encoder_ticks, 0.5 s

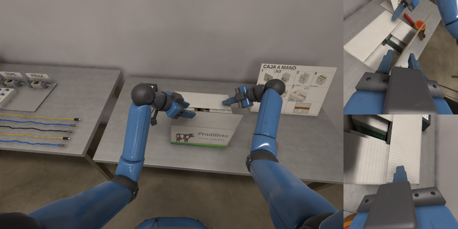R joints 21 36 75 46 -102 -116, 661 -274 214, 30 64 -71, 86 15 50, 0. L joints -18 23 117 37 -100 -30, 527 -69 312, 27 -71 -65, -93 -36 2, 46. Torso joints 676. Base. Head 0 52. Camera 104 0 816, 62 0 -78, 0 -100 0
2291,2459,2906,2572,882,723,0,1845,2304,3377,2474,905,1707,46,676,0,0,2048,2048,2635

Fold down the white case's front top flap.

2289,2460,2898,2571,889,719,0,1853,2290,3368,2487,918,1669,46,676,0,0,2048,2048,2634
